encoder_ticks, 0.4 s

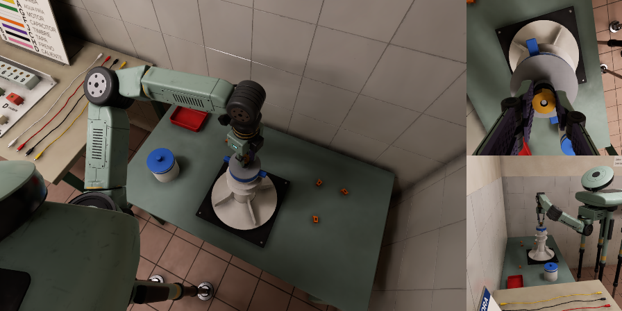R joints -10 118 71 108 57 97 -161, 477 -330 360, 0 0 -100, -83 56 0, 25. Torso joints 605. Base. Camera 126 -360 1029, 47 9 -88, 13 -99 -3
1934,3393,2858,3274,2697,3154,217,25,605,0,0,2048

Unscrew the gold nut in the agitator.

1972,3305,2803,3272,2758,3239,687,40,604,0,0,2048
